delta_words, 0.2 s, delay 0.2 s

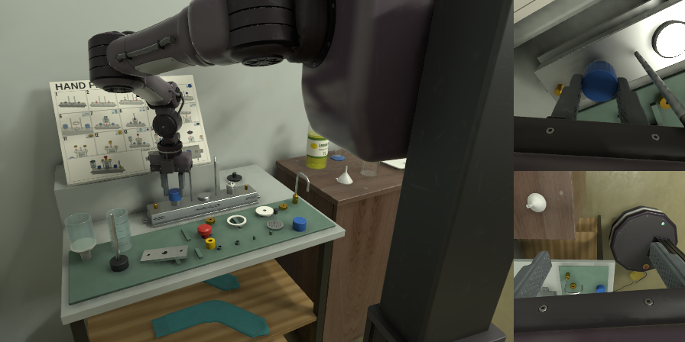R 428 169 1003, 0 100 -1, 54 -1 -84, 110. L -242 450 913, 0 100 0, 100 0 -6, 37. Camera 531, 0 39 92, 100 -1 0

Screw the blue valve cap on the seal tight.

R right 0 L left 3 down 1 away 2 cw 47 close 5
